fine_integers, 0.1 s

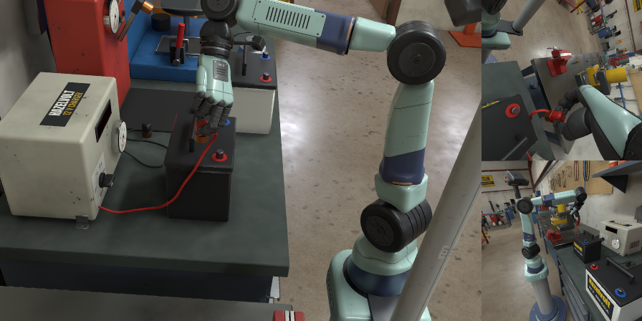R 58 440 292, -5 39 -92, -91 -40 -12, 14, tips 16 32 124, 24 62 125, 6 61 125, -10 43 55, -22 42 51. Camera -771 371 824, 80 -1 -60, 3 -100 6
5769,44020,29156,-23646,15081,3656,1444,1573,3225,12377,2390,6222,12508,627,6116,12519,-998,4332,5540,-2195,4181,5055

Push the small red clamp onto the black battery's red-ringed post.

8286,43228,25656,-25165,12838,4097,0,1737,5554,11456,2236,5060,12128,547,4803,11915,-1011,4359,5520,-2157,4181,5056
